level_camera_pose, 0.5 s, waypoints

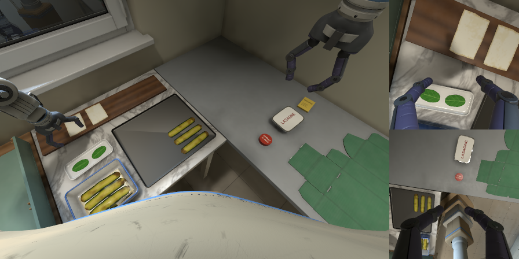R 270 273 297, 0 100 0, 73 0 -69, 41, tips 0 -29 146, 0 28 147. L -524 573 301, -11 99 11, 49 -4 87, 87, tips 0 52 146, 0 -51 147. Base. Head 0 60. Camera 663, 0 87 50, 100 0 0
R568568324500600500573500431041t500500500i500500500 L369643325489599511549496587087t500500500i500500500 B500500500 E500500

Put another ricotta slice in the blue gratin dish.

L358647342487598518577499564087 E500499
